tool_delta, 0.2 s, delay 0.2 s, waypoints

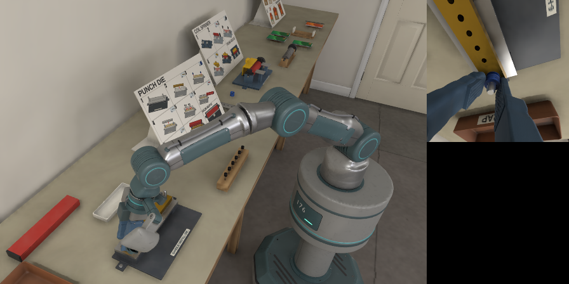R -180 756 548, -26 95 -17, 47 -3 -88, 21. Base. Camera 820, 4 60 80, 100 -6 0

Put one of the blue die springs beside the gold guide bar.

R500500501500500500509
